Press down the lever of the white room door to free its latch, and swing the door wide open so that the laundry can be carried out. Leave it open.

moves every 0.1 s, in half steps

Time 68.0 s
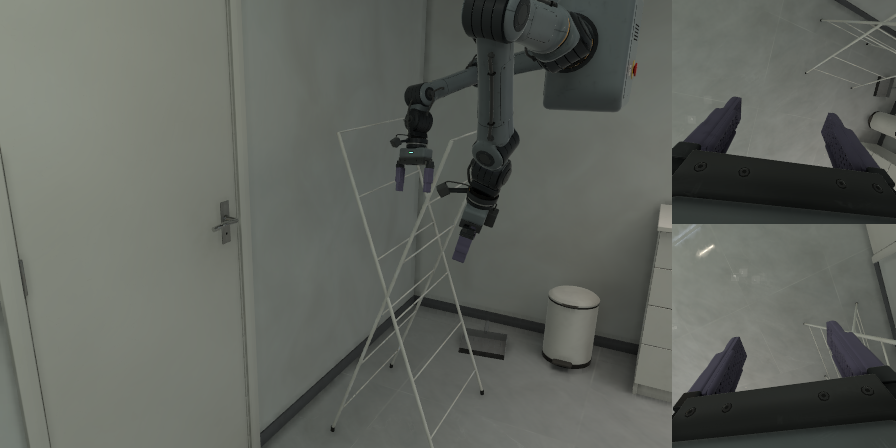C517 R559603677492596475428512568094e623514734 L575612568486593534541474587094e567484505

L500500500500500500460
R509500492 L494498506500494500460
R522502484500502500500 L482496515498486499460
R535506476498506499500 L475494523496476499460
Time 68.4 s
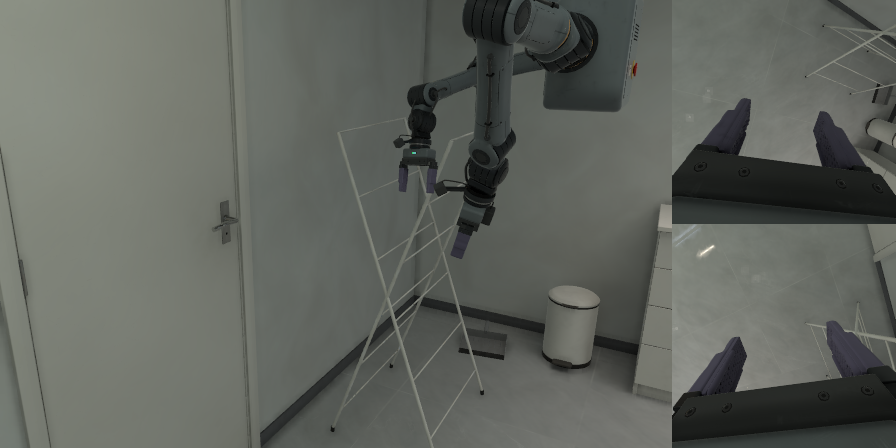C517 R562604675492596475429512569094e623514734 L573612570484593532534475591067e568484505

R546508469497506501500 L469490530498470499472
R554508465499506502500 L462488532498468499500
R557510462497508501500 L457488534497466497500
R559514461497510501500 L454486535497464497500
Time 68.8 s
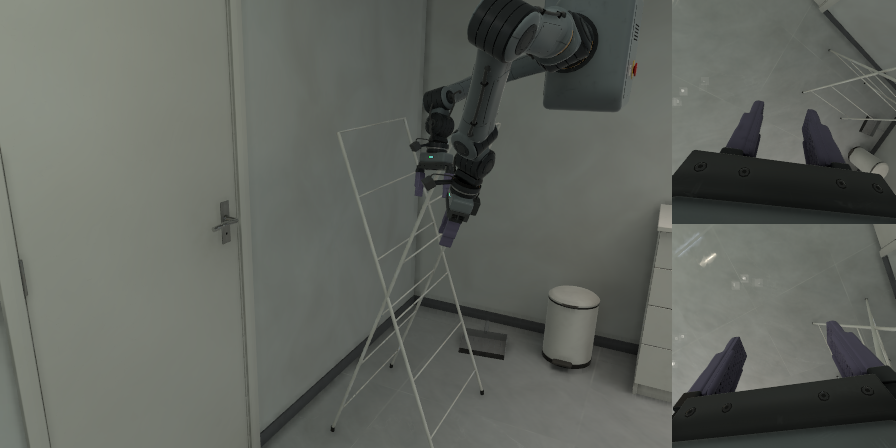C517 R574606667489596474433512573094e628518737 L564609578478594525510476597046e570490502

R563516462498510499500 L454484535498464499500
R563518462498510499500 L453484535498464499500
R562520466497510501500 L451484534498464499500
R563524468497510501500 L449482533498462499500
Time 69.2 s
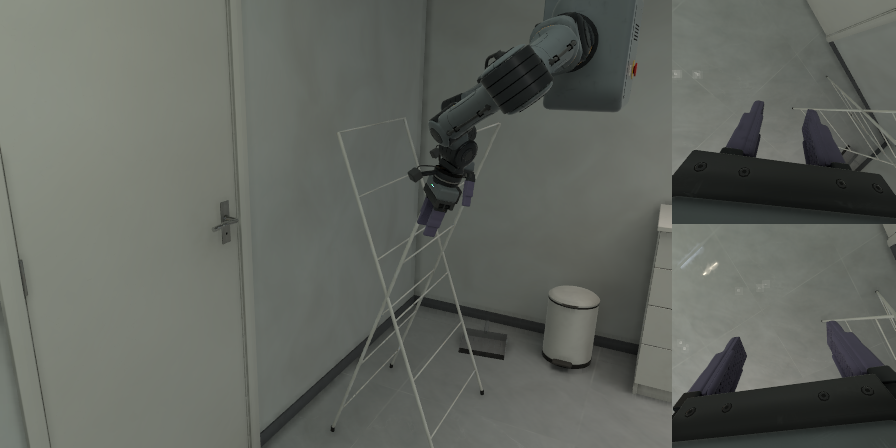C517 R588610659487596474439513578094e633524739 L554605585472594518482477596046e577512499

R563528470496512501500 L446480535498462499500
R559530475496512501500 L444478534500466500500
R553530482497510501500 L449480532500470500500e456552561
R548530482497510501500 L452482530501472498500e439510558
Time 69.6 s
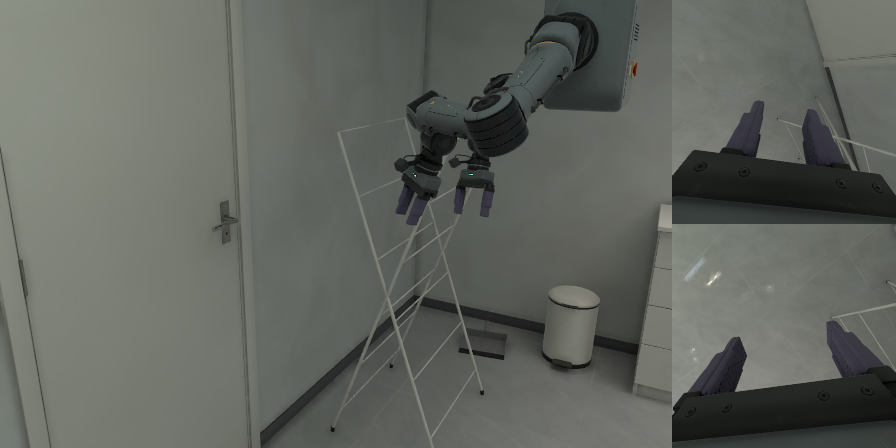C517 R601616654484595473446515583094e639532740 L542600593469594511459476588046e573533511

R542532489497510501500 L453480528500474500500e429478550
R538534494497510501500 L456480525502476501500e433458543
R537534496497510501500 L452480524502474501500e438452540
R540540499497512501500 L442474527504472501500e442452546
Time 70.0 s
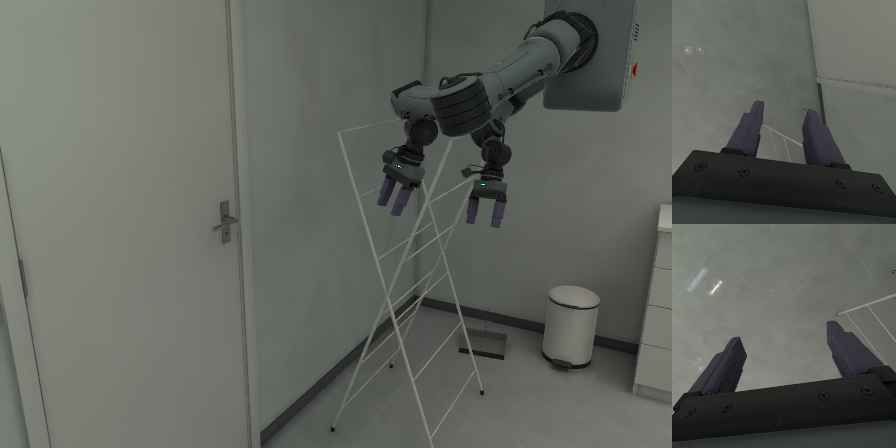C517 R610624652481594472452516587094e647538741 L531596599467594506442475578046e558525521

R542544501497514501500 L437468532504470501500e444450547
R547548503496514501500 L426464532506468502500e451452553
R550548502495516503500 L416460537508468503500e457454553
R556548502497518503500 L413458539509468503500e462454551
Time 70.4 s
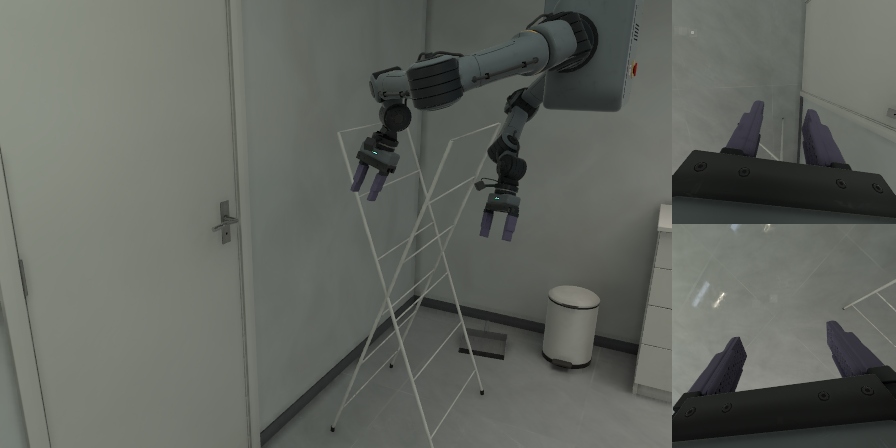C517 R620635653476593472463518591094e659543742 L514588606464593502426470560046e547515532

R561544501497518501500 L412454536509470505500e466452550
R561540499496516501500 L411452533508472507500e470446545
R563538500495516503500 L410452531510474508500e476442540
R563534500495518503500 L411452527512476508500e482444540
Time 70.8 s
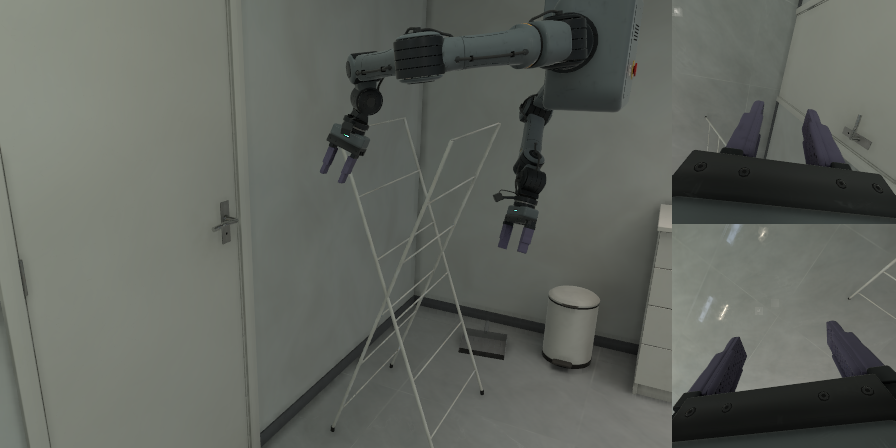C517 R634644653472592473475520595094e672548742 L494577613460592501416463540046e541503543

R564530498497518503500 L411450527512480508500e486456535
R559526499497516503500 L412452523512482508500
R554520497495514503500 L420456520509484509500
R545514498497510501500e548510489 L433462518509488509500
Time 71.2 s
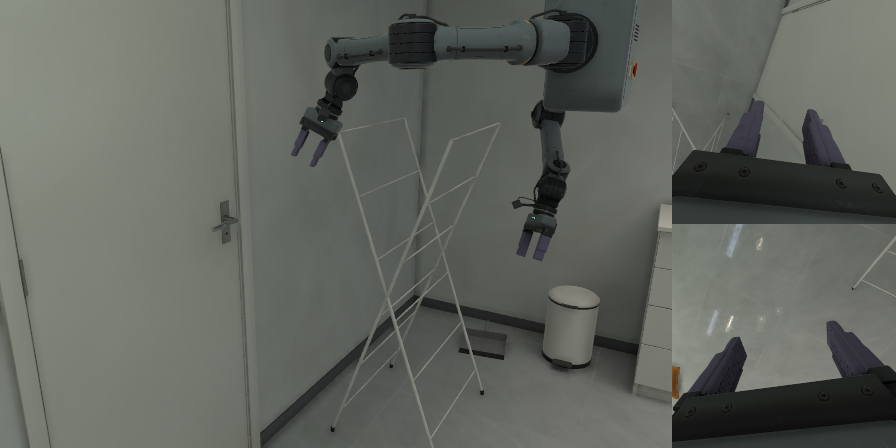C517 R647649652468591474486523596094e682551741 L476567619454589503415455525046e538496550

R536512499499508502500e544510489 L447468512508492507500
R522508497499506502500 L468482506
L489494503501500503500
L497498501
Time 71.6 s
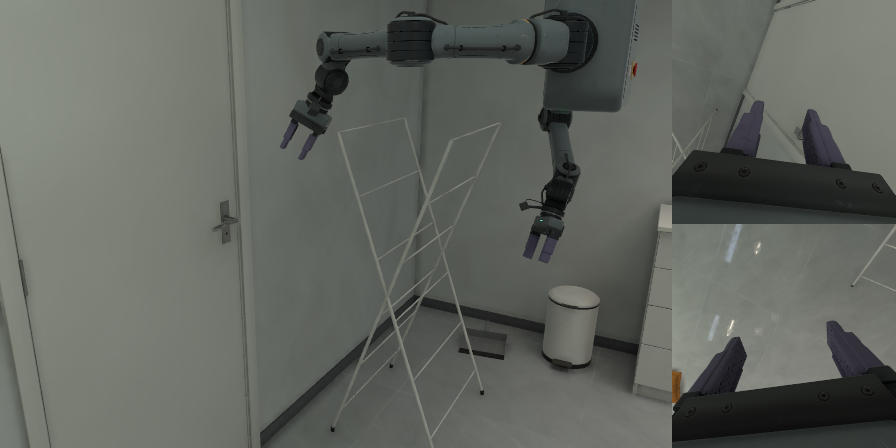C517 R650650652466591475489523597094e688552739 L470564620452587504415452522046e538495553

hold
hold
B505501496
B516504488
